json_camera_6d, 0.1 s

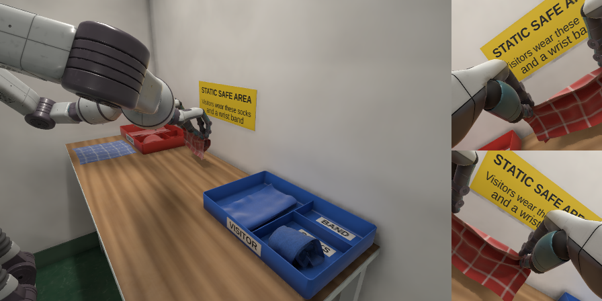R -95 -71 1041, 41 67 62, 66 -69 31, 0, tips 21 47 154, 32 62 155, 6 59 154. L -205 -132 1187, 44 68 58, -71 66 -24, 0, tips 20 -47 154, 30 -62 155, 5 -60 154. Base. Camera 477, 1 -93 -36
{"right": {"position": [-0.095, -0.071, 1.041], "rotation": [-0.636, -0.280, 0.719, 0.656, -0.687, 0.313], "gripper": 0.000, "thumb": [0.021, 0.047, 0.154], "index": [0.032, 0.062, 0.155], "middle": [0.006, 0.059, 0.154]}, "left": {"position": [-0.205, -0.132, 1.187], "rotation": [0.546, 0.304, -0.781, -0.710, 0.663, -0.238], "gripper": 0.000, "thumb": [0.020, -0.047, 0.154], "index": [0.030, -0.062, 0.155], "middle": [0.005, -0.060, 0.154]}, "base": [0.000, 0.000, 0.000]}

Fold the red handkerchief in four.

{"right": {"position": [-0.090, -0.058, 1.050], "rotation": [-0.636, -0.280, 0.719, 0.643, -0.707, 0.293], "gripper": 0.000, "thumb": [0.025, 0.083, 0.139], "index": [0.028, 0.040, 0.145], "middle": [0.007, 0.050, 0.148]}, "left": {"position": [-0.201, -0.119, 1.195], "rotation": [0.553, 0.306, -0.775, -0.693, 0.685, -0.224], "gripper": 0.000, "thumb": [0.026, -0.083, 0.138], "index": [0.028, -0.039, 0.144], "middle": [0.007, -0.050, 0.148]}, "base": [0.000, 0.000, 0.000]}
